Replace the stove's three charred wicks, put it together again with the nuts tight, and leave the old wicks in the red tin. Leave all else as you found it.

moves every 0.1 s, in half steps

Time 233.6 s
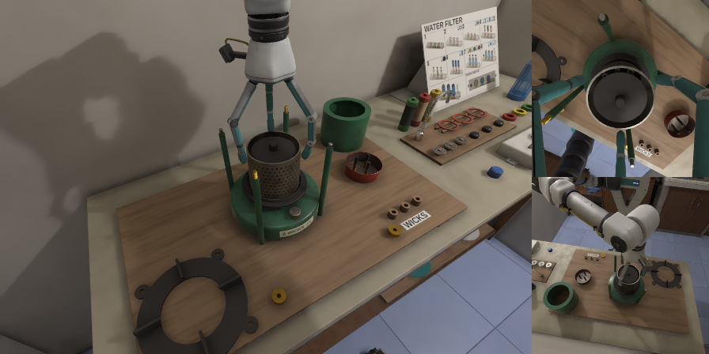C543 R505579361500600501584499555127t500430699i561535700m440535700e594504365

R521400524500492500500t500486500i513508500m486507500
R543418551500490500500i508505500
R566452577498490500500t500496500e560488514
R579476593500490500500
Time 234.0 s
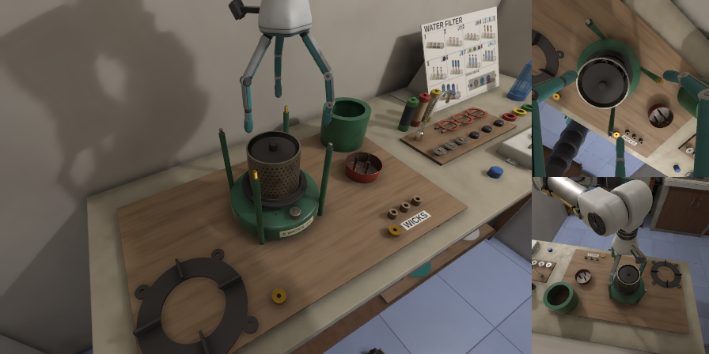C543 R513566370500600501581500559151t500418699i571541700m429541700e600498365

R584494598500490500500
R585502600500490498500
R585504600500492498500
R583506600500492498500
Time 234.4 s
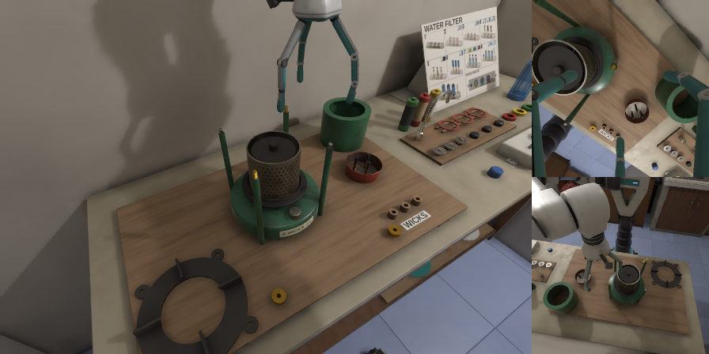C543 R527566388500600500577500564152t500418699i571541700m429541700e613500369

R582518596500490500500
R579534593500490500500
R575550590500490500500e551534512
R572562587500490498500
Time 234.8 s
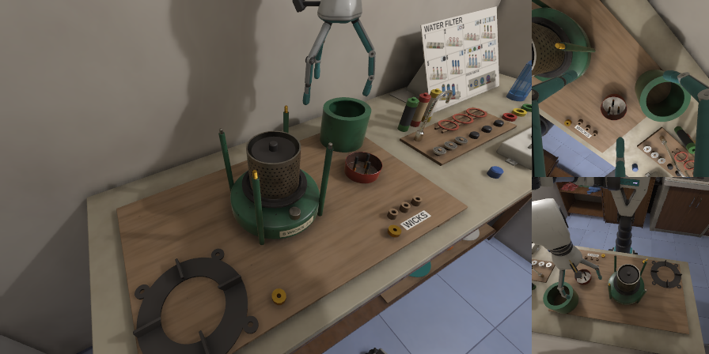C543 R541573405500600499573500568152t500418699i571541700m429541700e623505371

R570566585502490499500
R571568583502490500500
R571568581502492500500
R568566578500492500500
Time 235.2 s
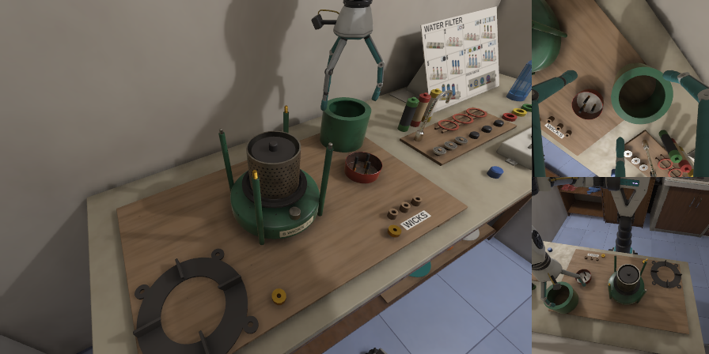C543 R554585420500600500569500572152t500418699i571541700m429541700e630512373

R555554564500492500500
R540540547500490500500
R523520526
hold
